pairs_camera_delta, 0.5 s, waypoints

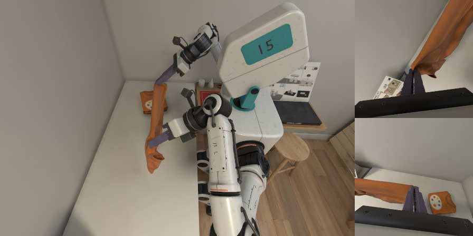R -87 -172 770, -72 49 49, -3 -73 68, 4. L -84 88 559, -72 45 53, 54 -11 83, 4. Base. Camera 1675, 1 -64 -77

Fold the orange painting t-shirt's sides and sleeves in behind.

R: position x=+2 y=+15 z=+18 rotation rx=+0.3 ry=+2.4 rz=-1.8 grip=-1 | L: position x=+2 y=+21 z=+25 rotation rx=-0.5 ry=+2.4 rz=-1.5 grip=-4 | base forward=+0 left=+0 turn_left=+0.0
